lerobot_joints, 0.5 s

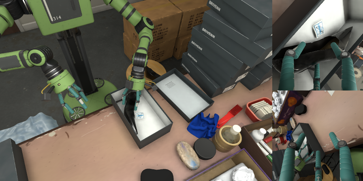R joints 74 42 -74 111 -128 70 77, 576 -95 993, 59 25 -77, -2 -95 -32, 70. L joints 39 37 -48 93 56 -61 -61, 572 132 829, 42 -40 -81, 88 -4 47, 76. Torso joints 731. Camera 1013 -82 1594, -53 29 -80, 47 88 0
{"right_j1.pos": 73.9, "right_j2.pos": 41.8, "right_j3.pos": -73.9, "right_j4.pos": 110.9, "right_j5.pos": -127.6, "right_j6.pos": 70.3, "right_j7.pos": 76.6, "right_grip.pos": 69, "left_j1.pos": 39.1, "left_j2.pos": 37.3, "left_j3.pos": -47.9, "left_j4.pos": 92.6, "left_j5.pos": 55.6, "left_j6.pos": -60.6, "left_j7.pos": -60.6, "left_grip.pos": 74, "t1.pos": 730.7}

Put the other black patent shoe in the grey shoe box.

{"right_j1.pos": 73.9, "right_j2.pos": 41.8, "right_j3.pos": -73.9, "right_j4.pos": 111.0, "right_j5.pos": -127.6, "right_j6.pos": 70.4, "right_j7.pos": 76.7, "right_grip.pos": 69, "left_j1.pos": 41.3, "left_j2.pos": 39.8, "left_j3.pos": -46.3, "left_j4.pos": 97.0, "left_j5.pos": 57.9, "left_j6.pos": -65.0, "left_j7.pos": -58.7, "left_grip.pos": 74, "t1.pos": 730.7}
